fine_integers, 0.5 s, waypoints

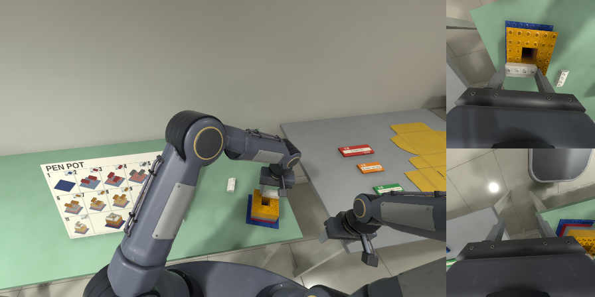R 278 -324 114, 0 0 -100, -5 100 0, 66. L 435 -137 107, 0 0 -100, 7 100 0, 62. Base. Camera 51 6 759, 67 7 -74, 10 -99 0
27831,-32374,11408,-722,31377,24,6637,43542,-13720,10740,-1149,-31365,-15,6238,0,0,0

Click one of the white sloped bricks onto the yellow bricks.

27804,-32366,11419,-722,31376,16,6637,43256,-13516,8976,-1147,-31367,-4,5249,-7,-2,-1
